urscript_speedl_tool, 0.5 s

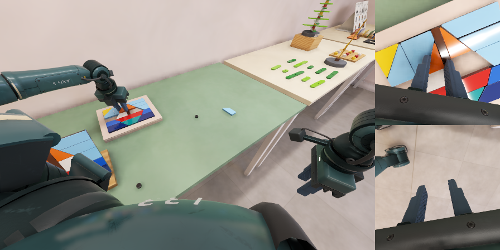R 309 380 152, 0 100 0, 52 0 86, 35. L -302 420 515, 2 97 25, 100 0 -5, 23. Base. Head 29 46. Camera 461, 0 72 70, 100 0 0

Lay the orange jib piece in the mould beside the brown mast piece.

speedl(in_tool([0.000, 0.000, 0.000, 0.00, 0.00, 0.00]), a=5) # right
rq_move(175) # right
speedl(in_tool([0.001, -0.001, 0.001, 0.00, 0.01, 0.00]), a=5) # left
rq_move(167) # left
set_base([0.000, 0.000, 0.000])
set_head([0.00, 0.00])
